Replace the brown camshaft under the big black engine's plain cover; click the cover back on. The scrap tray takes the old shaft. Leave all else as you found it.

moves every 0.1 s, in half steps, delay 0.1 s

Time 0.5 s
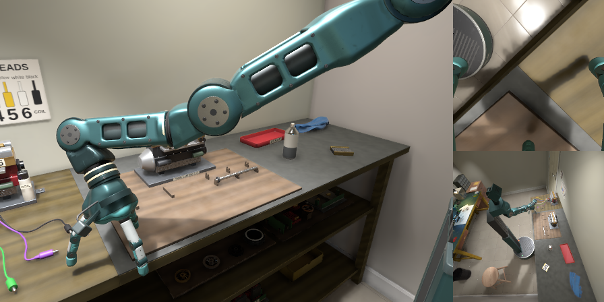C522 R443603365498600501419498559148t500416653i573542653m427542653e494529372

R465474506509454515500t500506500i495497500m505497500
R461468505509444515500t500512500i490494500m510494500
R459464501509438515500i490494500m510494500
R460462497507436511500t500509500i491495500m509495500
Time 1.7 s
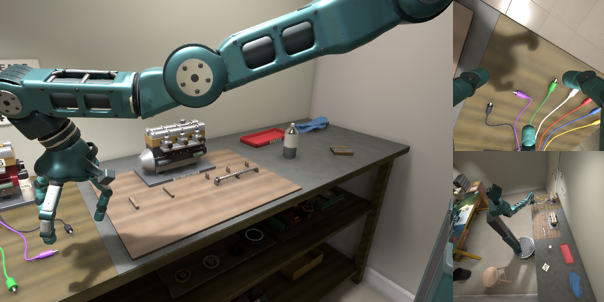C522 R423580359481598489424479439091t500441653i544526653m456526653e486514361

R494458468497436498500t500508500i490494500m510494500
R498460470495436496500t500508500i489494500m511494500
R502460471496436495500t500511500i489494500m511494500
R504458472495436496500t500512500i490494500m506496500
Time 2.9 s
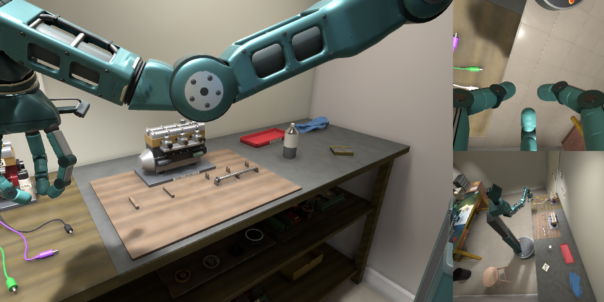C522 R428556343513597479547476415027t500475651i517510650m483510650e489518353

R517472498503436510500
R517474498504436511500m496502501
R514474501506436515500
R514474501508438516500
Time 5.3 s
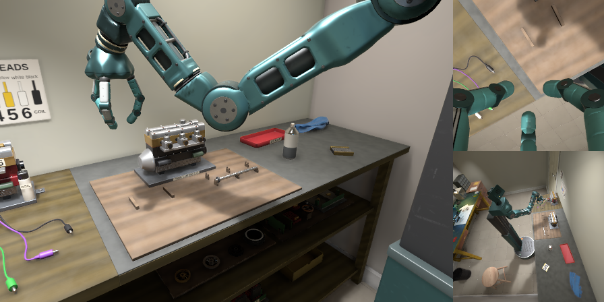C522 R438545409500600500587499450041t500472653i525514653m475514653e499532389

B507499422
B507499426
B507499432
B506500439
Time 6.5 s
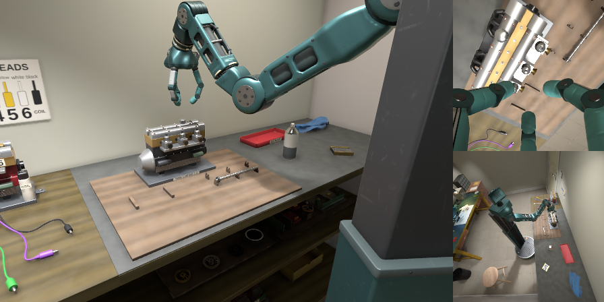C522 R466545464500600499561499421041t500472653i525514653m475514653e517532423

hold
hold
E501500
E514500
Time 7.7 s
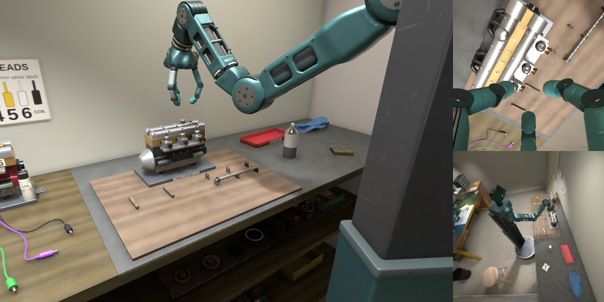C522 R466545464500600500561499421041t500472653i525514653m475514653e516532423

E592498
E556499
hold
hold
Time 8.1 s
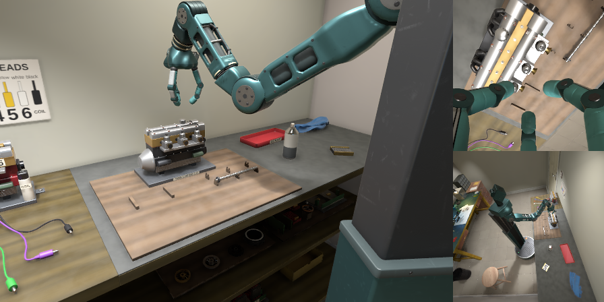C522 R466545464500600500561499421041t500472653i525514653m475514653e516532423

hold
hold
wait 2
R496518505
R492538510500502500500
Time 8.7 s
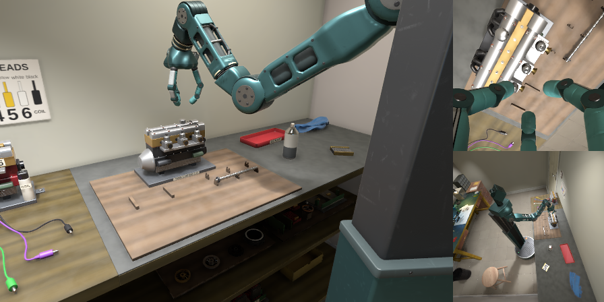C522 R466545464500600500561499421041t500472653i525514653m475514653e516532423

R488556514500504500500
R484562516500504500500
R486556515
R488542512501502502500
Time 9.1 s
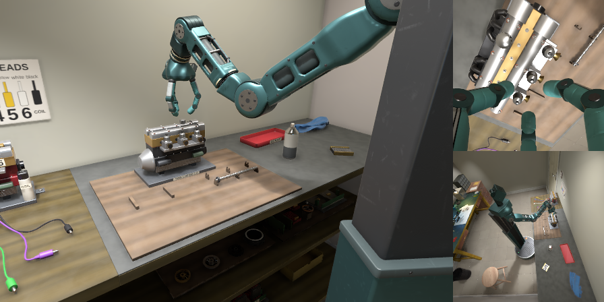C522 R463555466501600499559499419041t500472653i525514653m475514653e518535422

R494524506
hold
hold
hold
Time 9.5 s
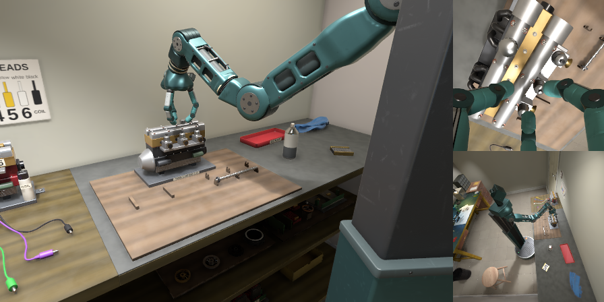C522 R462561468500600500558500419041t500472653i525514653m475514653e519536422

hold
R500512500
R500522500
R500526500
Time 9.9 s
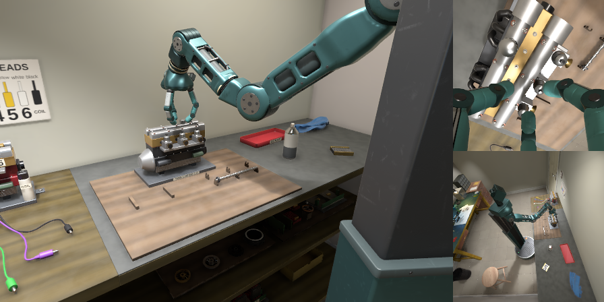C522 R462562468500600500558500419041t500472653i525514653m475514653e520537422

R500522500
R502520499
R500520500
R500520500
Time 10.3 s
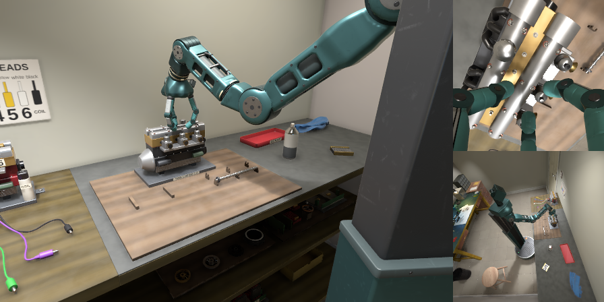C522 R462567468500600500558500419041t500472653i525514653m475514653e521539421

R500520500
R500518500
R500516500
R500512500
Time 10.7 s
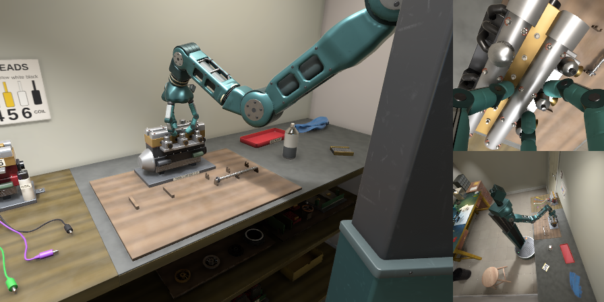C522 R462571468500600500558500419040t500472652i525514653m475514653e522540420

R502510499499500498500
Rt500498501
Rt500502501i497498500m503498500
Rt500504501i495497500m505497500
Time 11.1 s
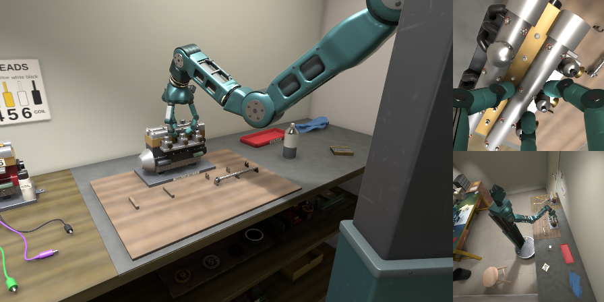C522 R462571468499600501558501419040t500473652i525514653m475514653e522540420

hold
R502510499t500505500i495497500m505497500
Rt500505498i494496497m507496497
Rt500516493i481489490m520489490
Rt500525487i470483480m530482480
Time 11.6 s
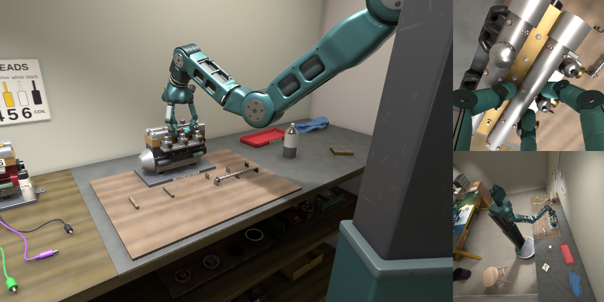C522 R461571468499600501558501419033t500475653i521512653m479512653e522540420

Rt500528485i468482478m532482477
Rt500528485i472484480m529483479
Ri472484480m529483479
hold
Rm528484479
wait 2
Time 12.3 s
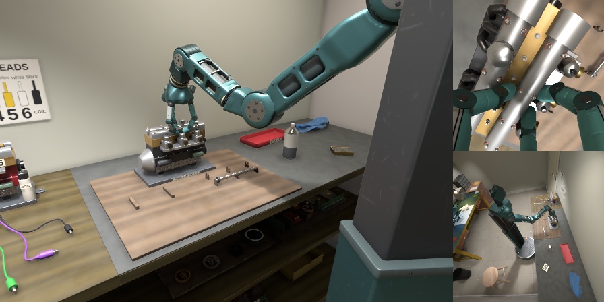C522 R462571468499600501558501419024t500476652i515509650m485509651e522540420

R500504500499500498500t500524488i477487485m523486484
R500498500500500500500t500521490i481489488m520488487
R500492500t500519492i484490490m517490490
R500484500t500518493i486491492m515491491
R501474502500500500500t500517493i487492493m513492492
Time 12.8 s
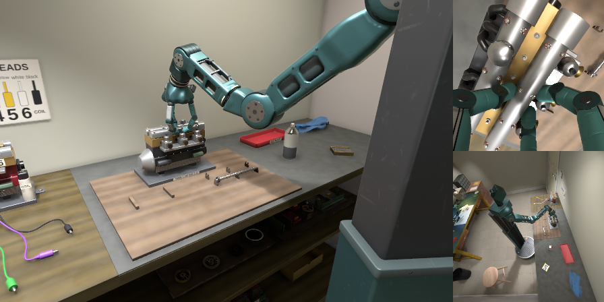C522 R462570468499600501558502419024t500475652i515509650m485509651e522541419

R501470502503500501500t500516494i489493494m512492493
R500470500m511493494
R501476497501500502500t500516494i490493495m510493494
R500486500i491494495m510493494
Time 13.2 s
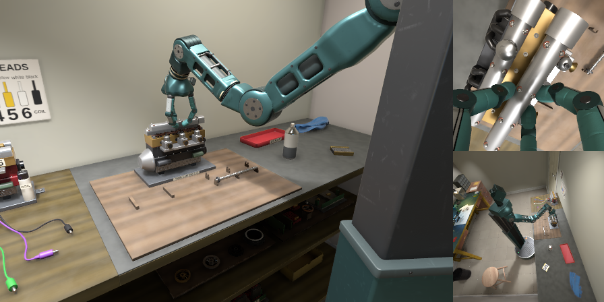C522 R462564468499600502558503419024t500474653i515509650m485509650e521539420

Rt500515494i491494495m510493495
Ri492494495m509493495
Ri492494495m509493495
R500500496i492494496m509493495
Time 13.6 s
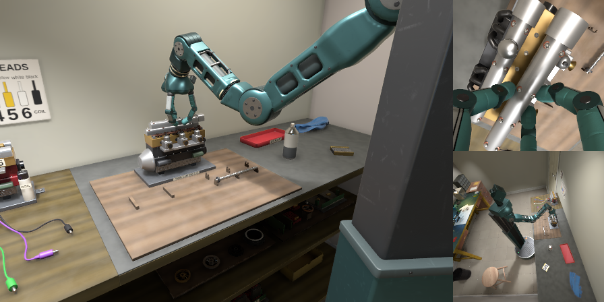C522 R462563468498600502558503419024t500474653i515509650m485509651e521539420

R495500484i492493496m509493495
R490500467503500501500i492493496m509492495
R481500441i492493496m509492495
R475500419503502501500i492493495m508492495
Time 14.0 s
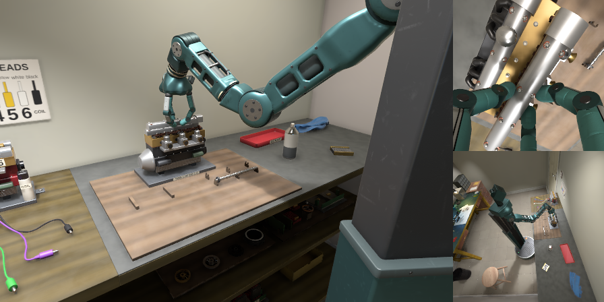C522 R460563463498600504558504419024t500474653i515509650m485509651e521540418

R471500408503502501500i493493495m508492495
R470500402504502502500i493493495m508492495
R470506402i493493496m508492495
R469514404503500501500i493493496m508492495
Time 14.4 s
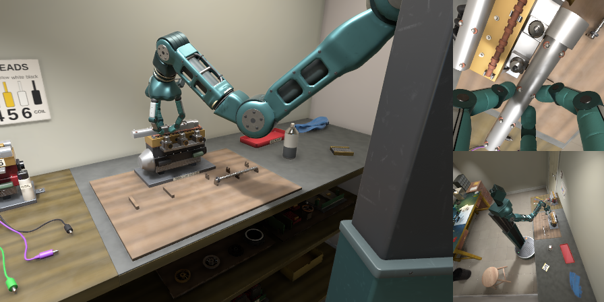C522 R454563444496600506557507418024t500474653i515509650m485509651e518542408

R472534414503500501500i493493496m508492495
R477558425503500501500i493493496m508491495
R484580446i493492496m508491495
R489592465501500502500i493492496m508491495
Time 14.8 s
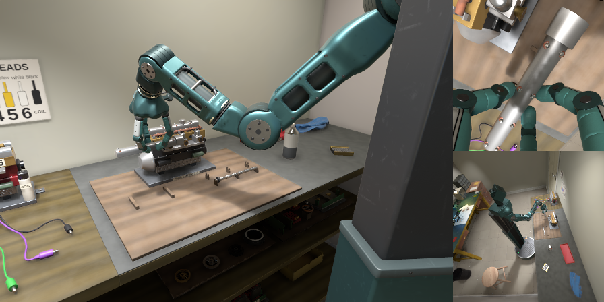C522 R448572427496600508557509418024t500474653i515509650m485509651e518545397

R493598476i493492496m508491495
R494598482i493492496m507491495
R497588488i494492496m507491495
R497570490i494492496m507491495
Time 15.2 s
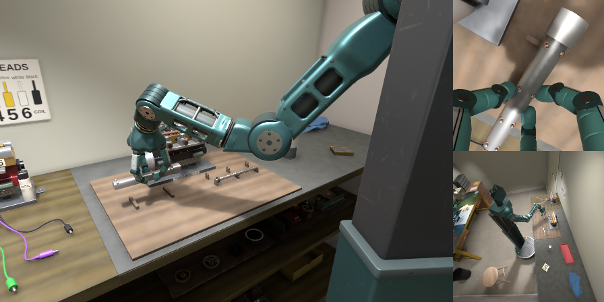C522 R447593422496600508557509418024t500474653i515509650m485509651e523550393

R499548494i494492496m507491495
R500532496i494492496m507491495
R501522497i494492496m507491495
R500516500i494492496m507491495
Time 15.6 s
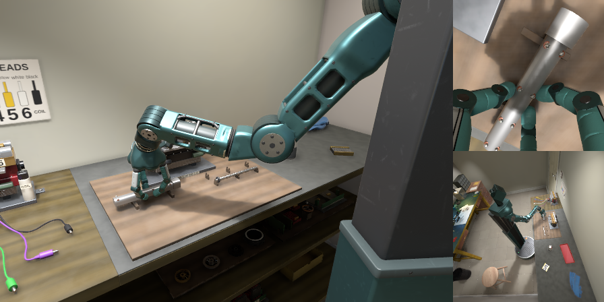C522 R446603420495600508557509418024t500474653i515509650m485509651e524551392

R501508502i494492496m507491495
R501502502i494492496m507491495
R500500500i494492496m507491495
Ri494492496m507491495
Rt500512496i496494498m505493497
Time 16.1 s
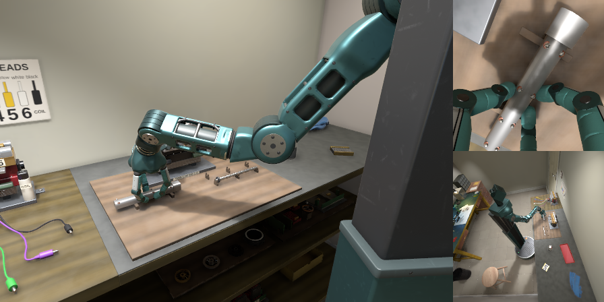C522 R446604421495600508557510418024t500474653i515509650m485509651e525551392

Rt500504499i499498499m502498499
Rt500499500i501500500m499500500
Rt500499500i501501500m499501500
Rt500499500i502501500m498501500
Rt500498499i502501500m498501500
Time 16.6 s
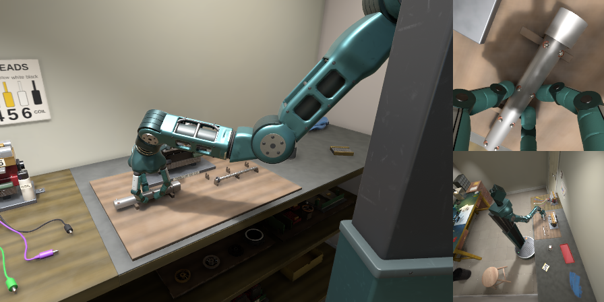C522 R446604421495600508557510418028t500472653i516509651m483510651e525551392

Rt500496499i507504500m493504500
Rt500496499i508504501m492504501
Rt500498500
Rt500501500i504502501
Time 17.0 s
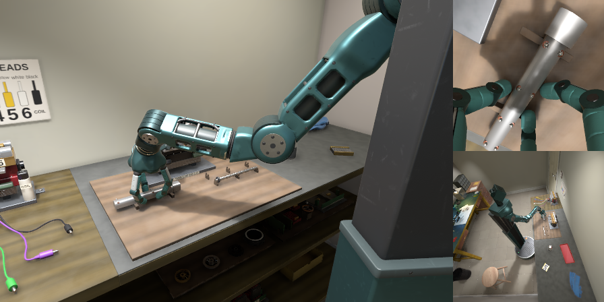C522 R446604421495600508557510418040t500468652i523513651m477513651e525551392

R500498500t500502500i502501501m498501501
R500484500i502501501
R501466502
R503450510
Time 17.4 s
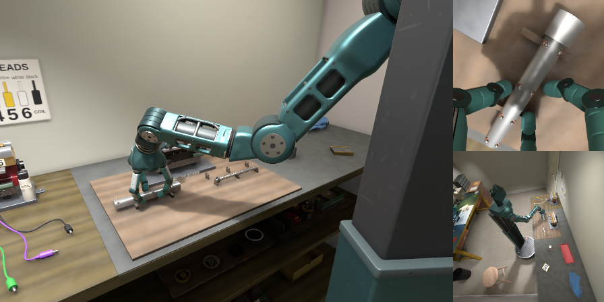C522 R446602421495600508557510418043t500469652i525515652m475515652e524551392

R508438518
R511424531
R515414537499500498500t500503500i498499500m503499500
R518408545496500498500t500508500i493496500m507496500
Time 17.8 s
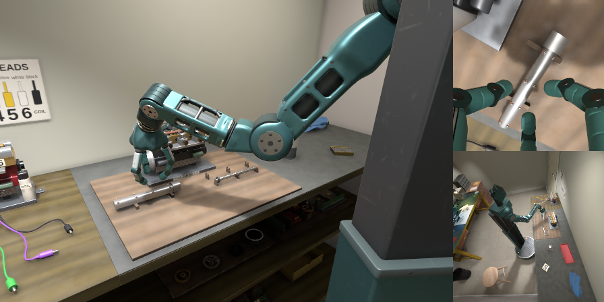C522 R448588425495600508557510418043t500470652i526515652m474515653e524550394

R519410547t500507500i495497500m505497500
R521416555498500497500t500508497i489494496m511494496
R525428566498500497500t500502500i499499500m502499500
R529452580496500498500t500504500i497498500m504498500
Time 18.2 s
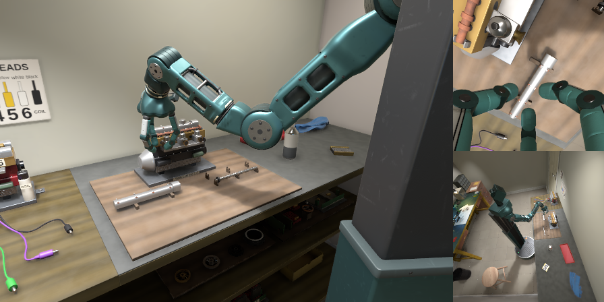C522 R452570436497600506557507418025t500478651i518510651m482510651e520546400

R535474591496500498500t500501502
R538490596495498496500t500502500m501500500
R538496599495498496500t500512495i484491492m516491492
R535500593495500499500t500502500i499500500m501500500
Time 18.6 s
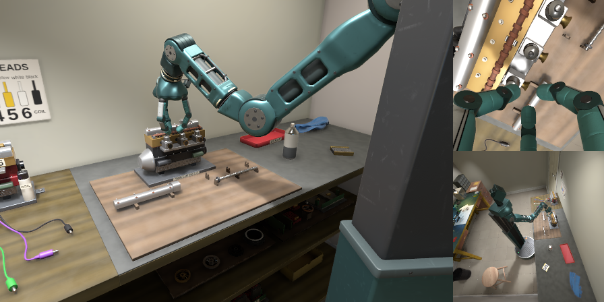C522 R460564455499600503558503419022t500480652i517510652m484509652e520543411

R533500583497500499500t500506498i493496497m507496497
R526500564499500498500t500495503i507504504m493504504
R517498541499500498500
R507500519i505503503
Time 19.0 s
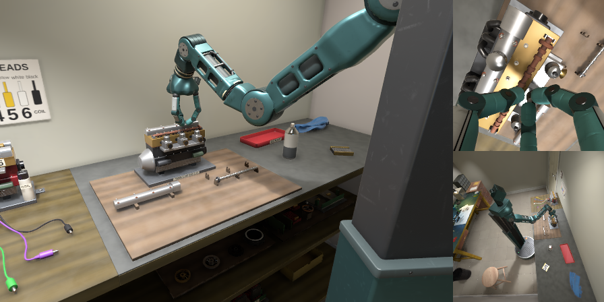C522 R466564471500600500558500418012t500485651i512507650m488507651e523540422

R501500506
Rt500499500
hold
R500502500
R500512500
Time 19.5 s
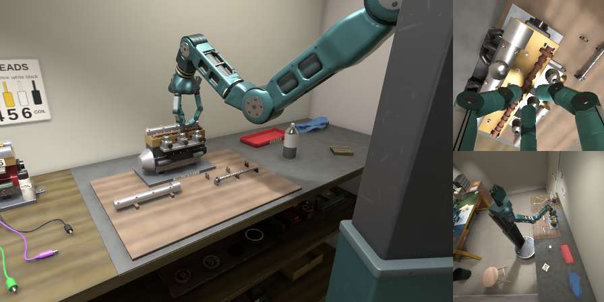C522 R466564472500600500558500419020t500482652i516509653m485509652e523539423

R500522500
R500524500
R500520500
R502516499
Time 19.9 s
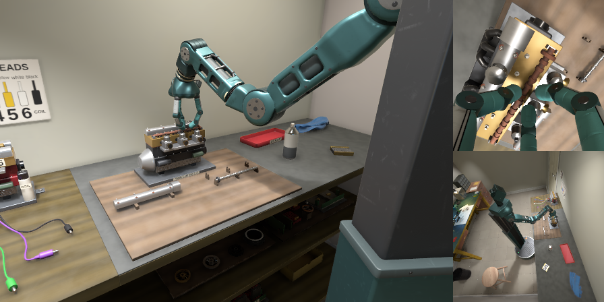C522 R466568472500600500558500418020t500482652i516509653m485509652e524540423

R502514499
R500508500
R500504500
hold
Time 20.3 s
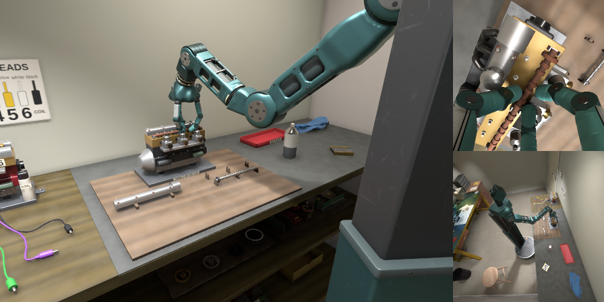C522 R466570472500600501558500418019t500482652i516509653m485509652e525541422

Rt500502500i497499500m502499500
Rt500504500i496497500m504498500
Rt500504500
Rt500505500i495497500m504497500
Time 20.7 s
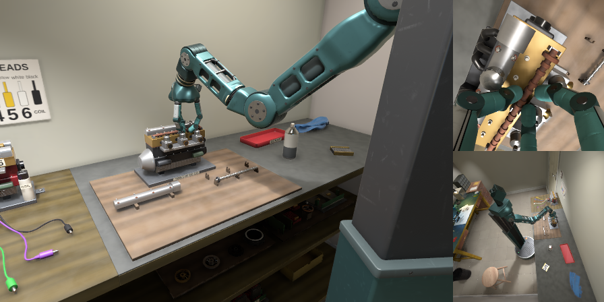C522 R466571472500600501558500419016t500484652i514508653m486508652e525541422

Rt500499500i499500500m505497500
Rm505497500
Rt500504498i496498498m503498498
Rt500509496i491495495m507496495
